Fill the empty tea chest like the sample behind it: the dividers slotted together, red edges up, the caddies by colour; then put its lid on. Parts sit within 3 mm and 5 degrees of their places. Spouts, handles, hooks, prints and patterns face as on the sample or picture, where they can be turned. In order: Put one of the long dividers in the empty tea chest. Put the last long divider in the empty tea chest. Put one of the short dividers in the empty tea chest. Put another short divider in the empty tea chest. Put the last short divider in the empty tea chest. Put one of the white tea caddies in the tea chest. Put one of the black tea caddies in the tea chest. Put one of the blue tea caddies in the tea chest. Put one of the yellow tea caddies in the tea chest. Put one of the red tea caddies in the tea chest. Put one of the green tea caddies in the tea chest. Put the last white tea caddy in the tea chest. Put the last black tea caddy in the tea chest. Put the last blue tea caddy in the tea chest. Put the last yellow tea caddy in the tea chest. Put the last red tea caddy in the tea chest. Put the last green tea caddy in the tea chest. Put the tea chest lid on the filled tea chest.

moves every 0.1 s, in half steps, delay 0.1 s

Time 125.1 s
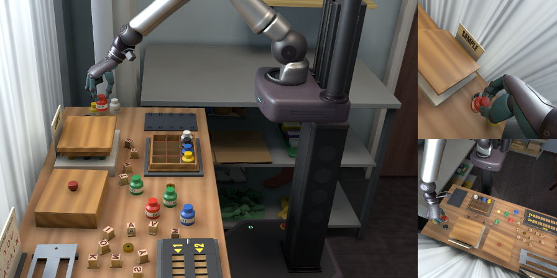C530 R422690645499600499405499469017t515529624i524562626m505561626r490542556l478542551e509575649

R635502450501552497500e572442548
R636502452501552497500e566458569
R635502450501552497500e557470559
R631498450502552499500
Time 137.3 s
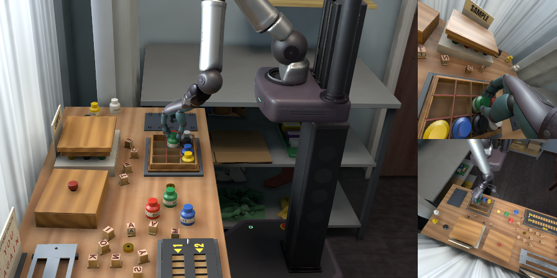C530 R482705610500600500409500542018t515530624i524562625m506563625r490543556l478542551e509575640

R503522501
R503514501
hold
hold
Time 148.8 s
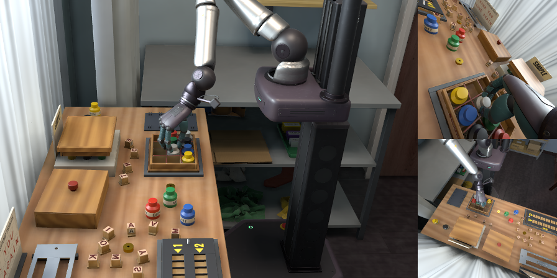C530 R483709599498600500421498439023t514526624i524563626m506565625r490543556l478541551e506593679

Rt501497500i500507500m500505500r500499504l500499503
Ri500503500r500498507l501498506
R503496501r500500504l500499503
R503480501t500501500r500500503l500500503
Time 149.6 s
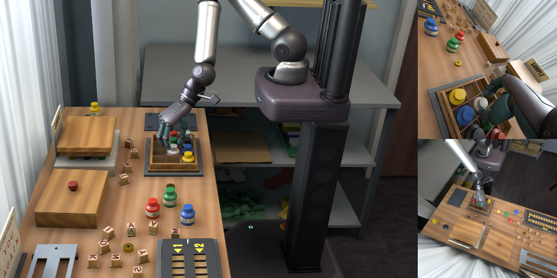C530 R482702600498600500421498439032t515523624i524570626m506571625r490541565l478539558e513583677

R408416555500488500500r500499501
R387440568499488498500l500499501
R373460576497486499500
R369478582499486498500
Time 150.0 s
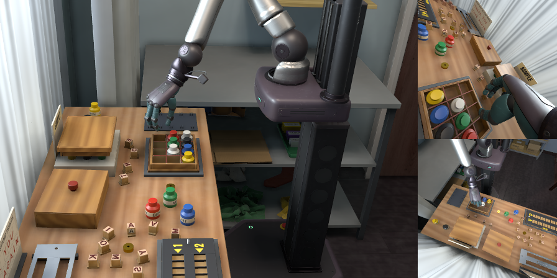C530 R468691608498600500425499434032t515523624i524570626m506571625r490540566l479539560e523569669

R367488583500486500500
R367494585500486500500
R369496582500486500500
R369498584500488500500
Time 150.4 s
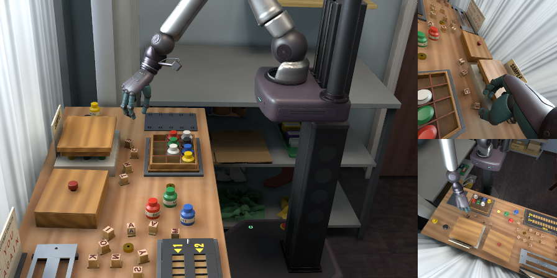C530 R447689620499600500430499429032t515524624i524570626m506571625r490540566l479539560e517571663

R369498582500488500500e433556475
R367498583502488499500e429566475
R367500583502486499500e426580480
R371512581502486499500e421598481
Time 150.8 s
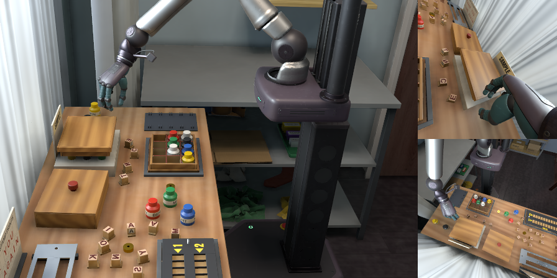C530 R427689632500600499435499424032t515524624i524570626m506571625r490540566l479539560e507580659

R378528577501486502500e419616490
R402556561501488502500e426624499
R428576544501490502500e437620501
R458576526e453596496
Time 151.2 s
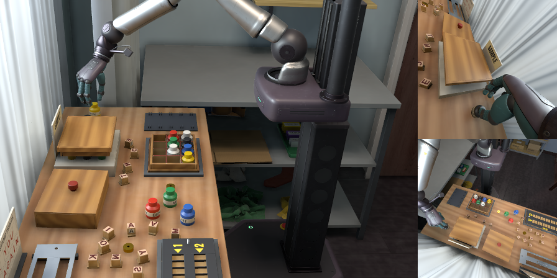C530 R408694643500600500440500420032t515524624i524570626m506571625r490540566l479539560e495598658

R479562513e470566493
R493538504
hold
R501506502
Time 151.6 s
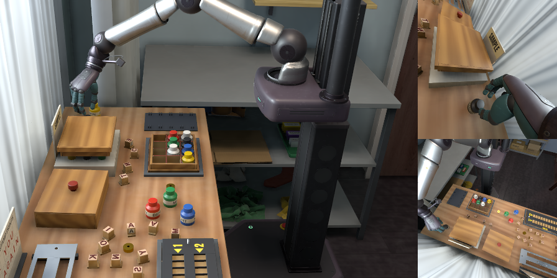C530 R405703646500600500442500418032t515524624i524570626m506571625r490540566l479539560e492606658

hold
hold
hold
R503506501
R503514501
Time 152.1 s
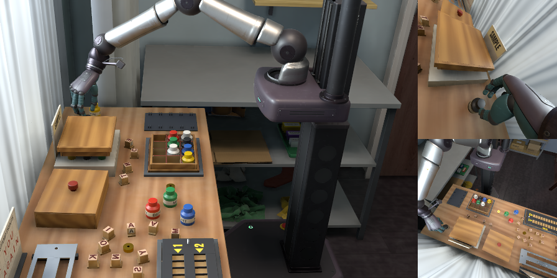C530 R404704646500600500442500419032t515524624i524570626m506571625r490540566l479539560e492606658

R503524501
R503528501
R503528501
R502522499
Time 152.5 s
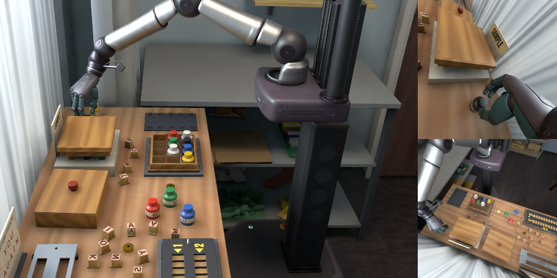C530 R404708646500600500442500419032t515524624i524570626m506571625r490540566l479539560e491609658

R502514499
hold
hold
hold
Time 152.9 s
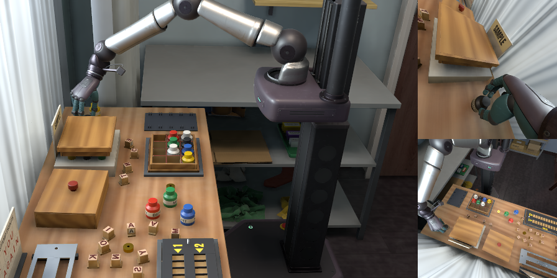C530 R404710646500600500442500419032t515524624i524570626m506571625r490540566l479539560e491610658

hold
Rt500505500i500494500m500495500
hold
Rt500505500i500493500m500495500
Rt500505500i500493500m500495500
Rt500502500i500495500m500495500
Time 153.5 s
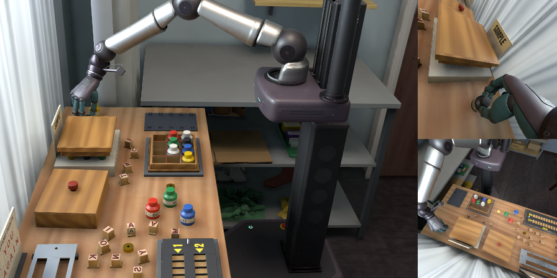C530 R404710646500600500442500419021t515528625i524564626m506565626r490540566l479539560e491610658

Rt500499500i500499499m500497500
Rt501508498i499495498m500498499l500500499
Rt502516495i499492497m500496497r500500497l501500497
Rt502520494i498490497m500493497
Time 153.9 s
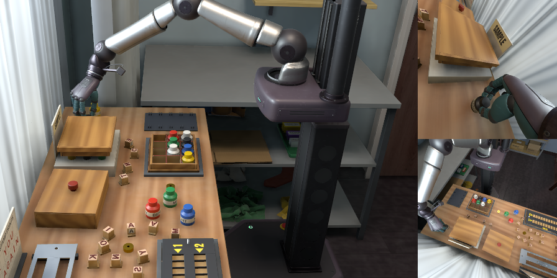C530 R404710646500600500442500419019t515528625i524562626m506563626r490540566l478539559e491610658

Rm499493497r500500497l501501497
Rm499492497r500500497l501501497
Ri498489497
R503488501r500500497l500500498
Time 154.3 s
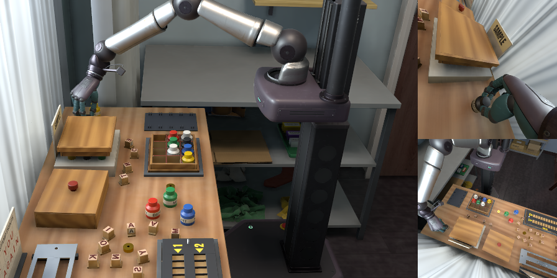C530 R404710646500600500442500419018t515530624i524562626m506563625r490540561l479540555e491610658

R503472501
R510444499m500493497r500501497l500500498
R527414493500502500500
R554400485500506500500e546390494
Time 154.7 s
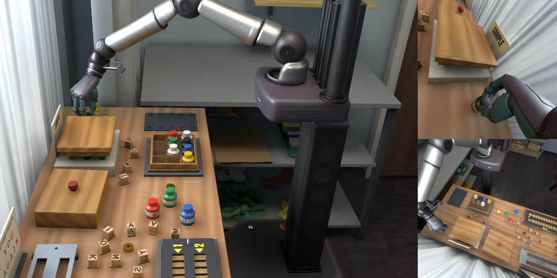C530 R405706646500600500442500419018t515529624i524562626m506563625r490540558l479540553e492605657

R588406478500510500500r499501498l500501499e566368496
R617428471499512498500e577368498
R636454467499512498500e584378498
R645474462499512498500r500502499l500501499e582394501
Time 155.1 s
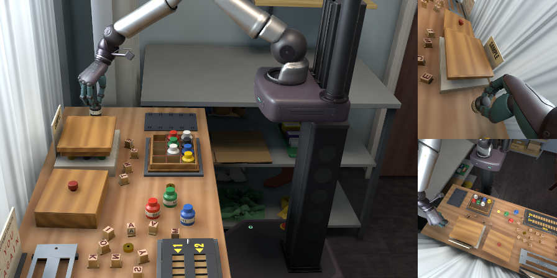C530 R417692643500600500438500422018t515529624i524562626m506563625r490541556l478541552e503585657

R650488456500514500500e581408503
R647494449500514500500e580420506
R646498438499514498500e575432505
R639500428501512497500e569444507
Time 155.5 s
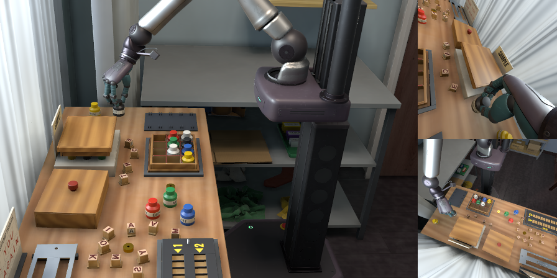C530 R439690636499600500432499426018t515529624i524562626m506563625r490543556l478541551e516571658

R633500415499512498500e561454512
R614500417500510500500e549468516
R588500428500510500500e534482521
R564500444e521494525
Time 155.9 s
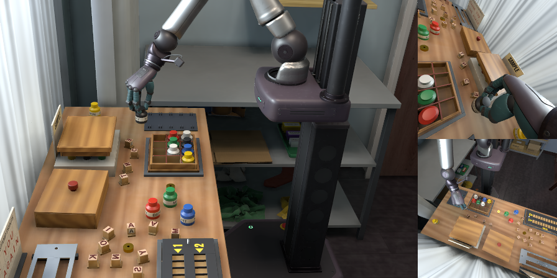C530 R458690624499600500428499431018t515529624i524562626m506563625r490543556l478541551e524565660

R547500451501506497500
R544500454e506498506
R544500448499504498500e505484456
R549500436499506498500e509472403
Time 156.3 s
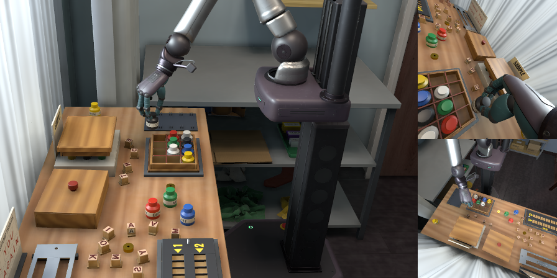C530 R466690616500600500425500433018t515529624i524562626m506563625r490543556l478541551e526564662

R553500422500508500500e512466368
R559498408500510500500e522468352
R562498400501512502500e531474349
R564504398501512502500
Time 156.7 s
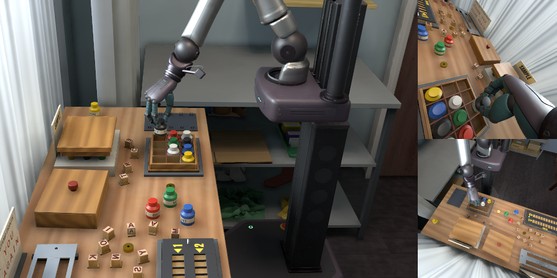C530 R474690604501600500423501436018t515529624i524562626m506563625r490543556l478541551e528559641

R558522406501512502500
R549540423
R533548452500506500500
R519544475
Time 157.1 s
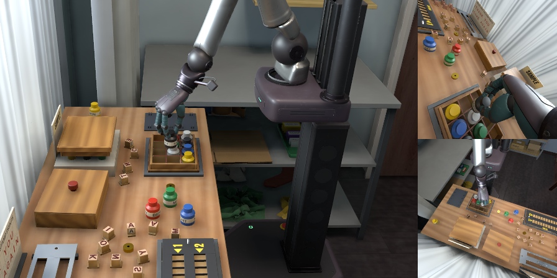C530 R483694590500600500420501440018t515529624i524562626m506563625r490543556l478541551e530561621

R510528491
R503514497499502503500
hold
R503500501
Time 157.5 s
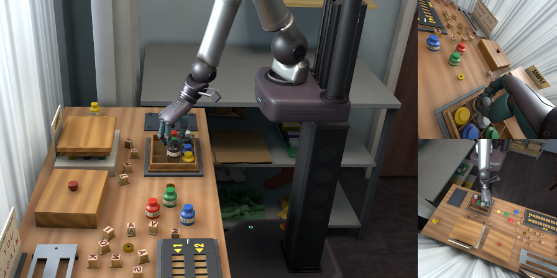C530 R484699588500600500419500441018t515529624i524562626m506563625r490543556l478541551e528563616

R503500501500500500500
hold
hold
hold
R501502504496504499500
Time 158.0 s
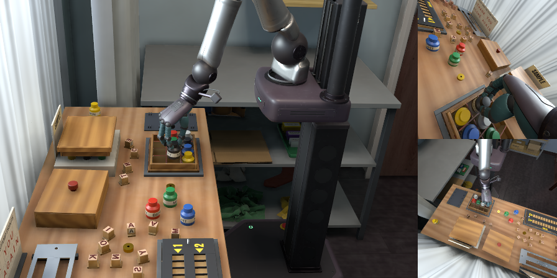C530 R484699588500600500419500441018t515529624i524562626m506563625r490543556l478541551e528563616

R502506506494506500500
R502512506
R501518504
R501524504
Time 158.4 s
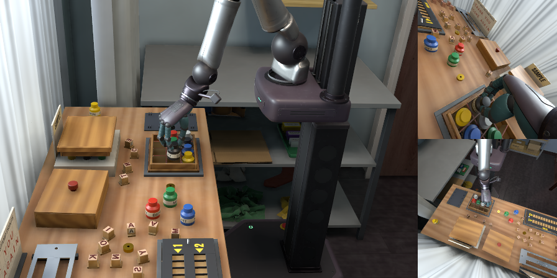C530 R484701588500600498418499443018t515529624i524562626m506563625r490543556l478541551e526564616

R501530502
R503534503
R503534501
R503530501
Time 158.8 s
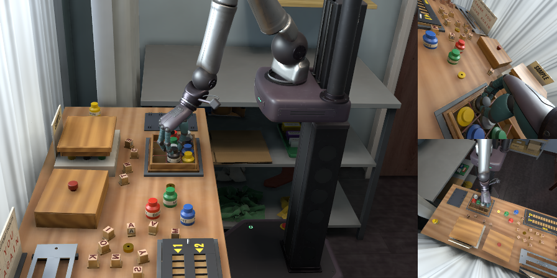C530 R484706588500600498417499444018t515529624i524562626m506563625r490543556l478541551e522568613

R501522502
hold
R503506503500502500500
hold
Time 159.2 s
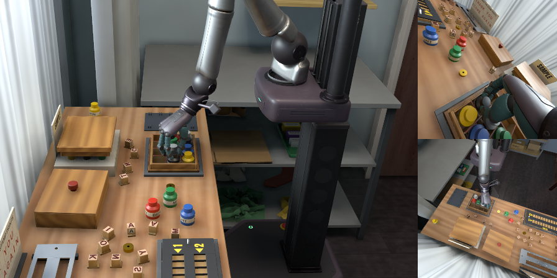C530 R484709588500600498417499444018t515529624i524562626m506563625r490543556l478541551e520571611

R503500501
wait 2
Rt501509498i499495498m500497499
Rt501500500i500500501m500499500
Rt500498500i500502500m500502500
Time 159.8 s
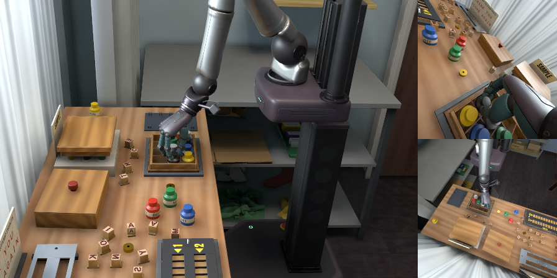C530 R484709588500600498417499444018t515529624i524562626m506563625r490543556l478541551e520571611

Rt500496500i500504500m500504500
Rt500494500i500510499m500507500r500499502l500499501
Ri500508499r500497503l501497503
Rt500498500i500504499r500499505l501498505
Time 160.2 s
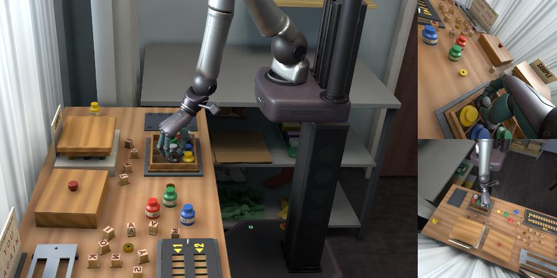C530 R484709588500600498417499444030t515523625i524569626m506569625r490542557l478541552e520571611

Rt500501500r500499503
R503488501i500499500r500501505
R502472499r500499505l500500502
R506456479500494500500
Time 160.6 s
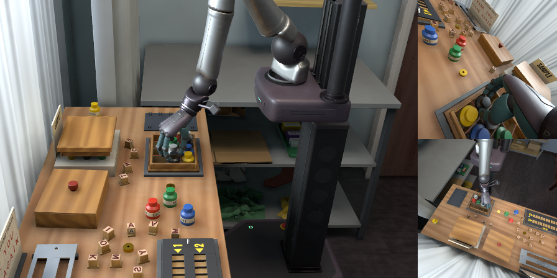C530 R484708588500600498417499444032t515523625i524571625m506570625r490541562l479539556e521570611

R513448443500488500500r500500502l500500502
R522454405500480500500r500500501
R527468374500474500500l501500502
R533484359503472501500
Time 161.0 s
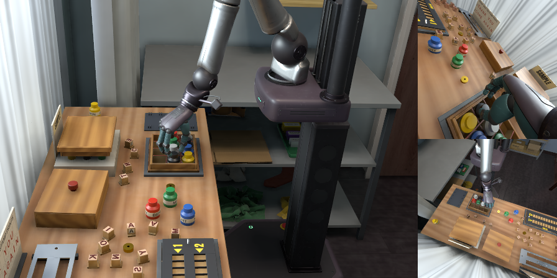C530 R486701579500600498421499439032t515524625i524570625m506570625r490540566l478539558e528565610

R532492351503470501500
R536496350501470502500
R533496349500470500500
R534498350500470500500
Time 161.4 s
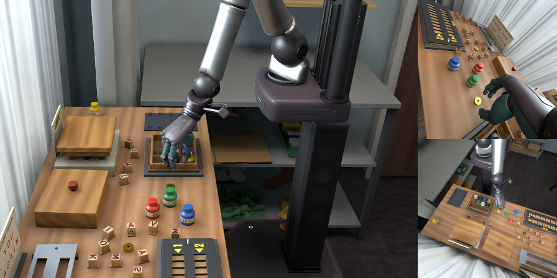C530 R490700557500600499431499428032t515524625i524570625m506571625r490540566l479539559e532567601

R534498350500470500500
R533500355501472502500
R531502368501474502500
R525510395500480500500
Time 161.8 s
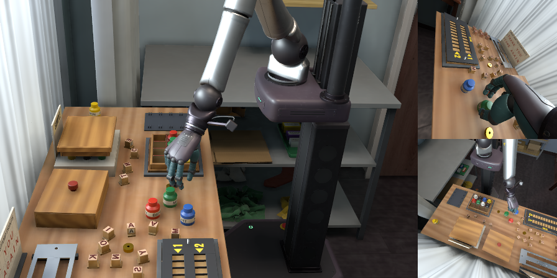C530 R495700534500600500443500418032t515524625i524570625m506571625r490540566l479539559e533572592

R516520432
R509524463
hold
hold
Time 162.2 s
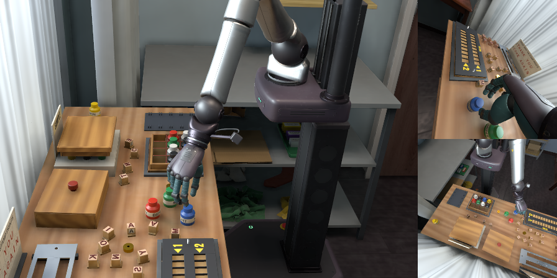C530 R498703522500600500449500414032t515524625i524570625m506571625r490540566l479539559e532576588

hold
hold
hold
R501506504501498502500
R502512506
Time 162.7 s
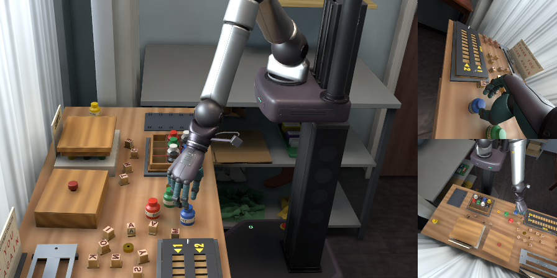C530 R498704522500600500449500414032t515524625i524570625m506571625r490540566l479539559e532577587

R502522506
R501526504
R503528501
R503524501
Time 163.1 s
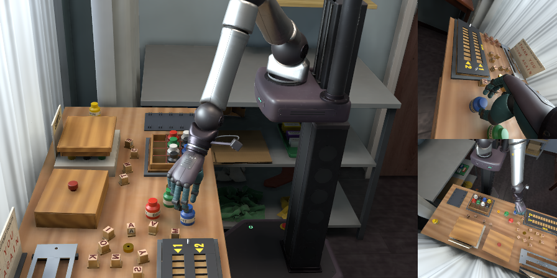C530 R498708523500600500450500413032t515524625i524570625m506571625r490540566l479539559e531579585

hold
hold
hold
hold
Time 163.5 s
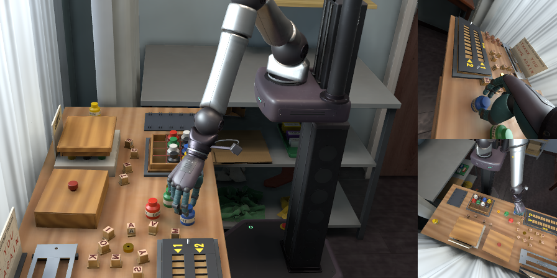C530 R498710522500600500450500413032t515524625i524570625m506571625r490540566l479539559e531581584

Rt500505500i500495500m500495500
hold
Rt500505500i500495500m500495500
Rt500505500i500495500m500495500
Rt500505500i500495500m500495500
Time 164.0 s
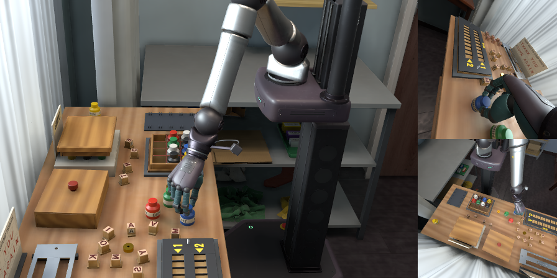C530 R498710522500600500450500413021t515529625i524564625m506565626r490540566l479539559e531581584

Rt500501500i500499500m500499500
Rt501507498i499498499m500497498r500500499l500500499
Rt501514496i499495498m500494497r500500497l500500498
Rt502518494i499492497m500491496l501500497
Rr500500497
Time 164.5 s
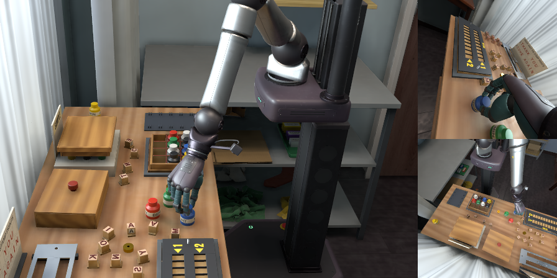C530 R498710522500600500450500413018t515530625i524563625m506564625r490540564l479539558e531581584

R501496502t501517494i499491497m500491496r500500497l501501497
R501480502t501517495r500500497
R501460504i498491498r500500497l500500498
R497428518500504500500r500500497l500500498
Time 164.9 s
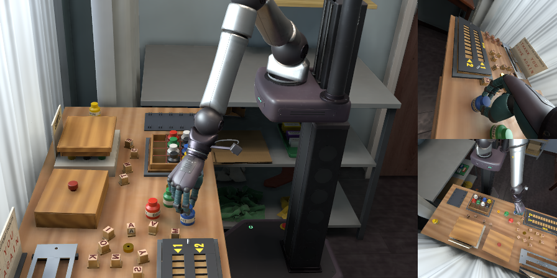C530 R498709522500600500450500413018t515531624i524563625m506564625r490540561l479540555e531579585

R493406538500506500500
R483404571500512500500
R474416601500514500500m499491497r500501498l500501498
R466442624500516500500
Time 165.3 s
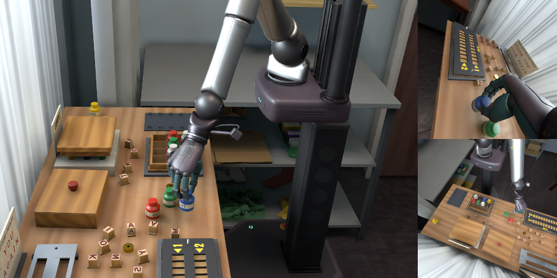C530 R496696528500600500447500415018t515530624i524563625m506563625r490540558l479540553e534569596

R464462637500516500500
R462480644500516500500r499501499l500501499
R463490646500516500500
R462496649500516500500
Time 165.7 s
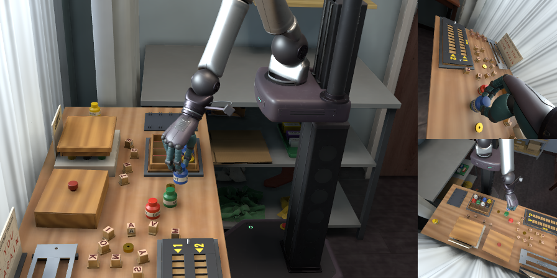C530 R490690549499600500440500420018t515530624i524563626m506563625r490541556l478541551e532563611

R462498649500516500500r500502499
R462498649500518500500
R462498649500518500500e484490600
R464498648500518500500e487494603
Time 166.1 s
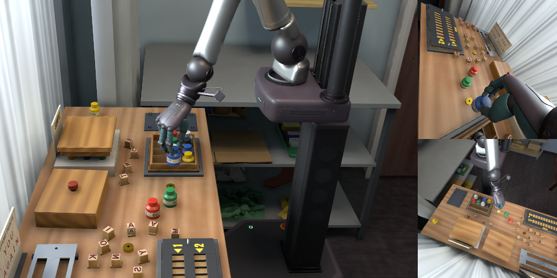C530 R484690571499600500433500426018t515530624i524563626m506563625r490543555l478542550e528560626

R464500648500516500500e489498609
R462500649499516498500e491502616
R462500649499516498500e497506623
R462500651500518500500e502512632
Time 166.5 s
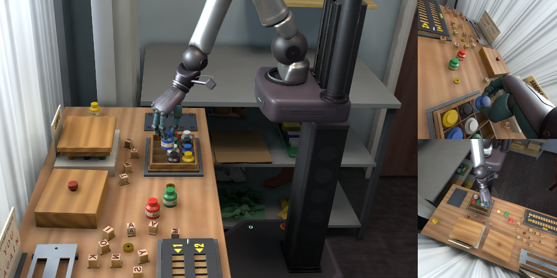C530 R477690593500600500427500432018t515530624i524563626m506563625r490543555l478542550e527560643

R463502646500518500500e507518632
R468520628500516500500e494526605
R473538605500512500500
R484550568
